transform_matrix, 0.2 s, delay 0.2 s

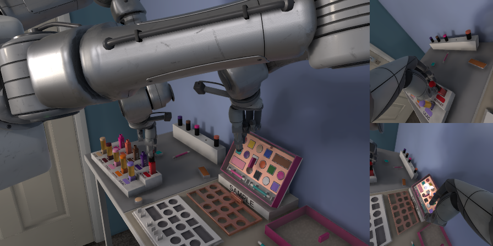R 524 -260 250, -1 0 -100, 92 39 -1, 14, tips 15 30 134, 16 72 136, 7 47 80, -11 43 71. L 495 64 119, 3 0 -100, -70 -72 -2, 11, tips 16 -37 134, 25 -65 135, 7 -63 135, -11 -47 60. Camera -79 -683 614, 64 66 -39, 71 -71 -3
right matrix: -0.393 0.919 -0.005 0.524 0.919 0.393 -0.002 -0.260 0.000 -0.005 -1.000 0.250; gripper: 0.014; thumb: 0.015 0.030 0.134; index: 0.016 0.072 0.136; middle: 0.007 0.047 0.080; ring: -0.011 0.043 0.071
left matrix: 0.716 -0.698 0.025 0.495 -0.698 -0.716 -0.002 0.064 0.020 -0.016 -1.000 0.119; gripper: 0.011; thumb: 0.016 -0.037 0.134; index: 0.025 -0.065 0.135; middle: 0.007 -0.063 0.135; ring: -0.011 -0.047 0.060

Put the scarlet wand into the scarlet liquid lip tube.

right matrix: -0.393 0.920 -0.005 0.524 0.920 0.393 -0.002 -0.260 0.000 -0.005 -1.000 0.250; gripper: 0.013; thumb: 0.015 0.029 0.134; index: 0.016 0.071 0.136
left matrix: 0.105 -0.994 0.014 0.493 -0.994 -0.106 -0.015 0.066 0.016 -0.012 -1.000 0.117; gripper: 0.000; thumb: 0.013 -0.051 0.129; index: 0.024 -0.057 0.132; middle: 0.006 -0.057 0.132; ring: -0.011 -0.046 0.060
